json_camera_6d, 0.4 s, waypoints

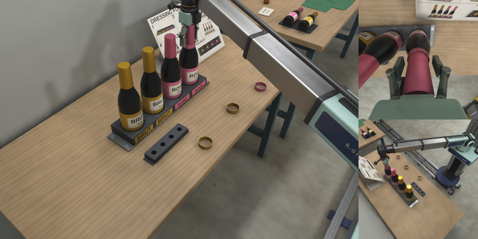R 39 -326 1278, 0 71 70, 62 -55 56, 66. Camera 911, 0 -71 -70
{"arm": {"position": [0.039, -0.326, 1.278], "rotation": [-0.786, -0.432, 0.442, 0.619, -0.554, 0.557], "gripper": 0.066}}

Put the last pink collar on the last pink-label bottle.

{"arm": {"position": [0.039, -0.367, 1.238], "rotation": [-0.788, -0.429, 0.441, 0.615, -0.554, 0.561], "gripper": 0.066}}
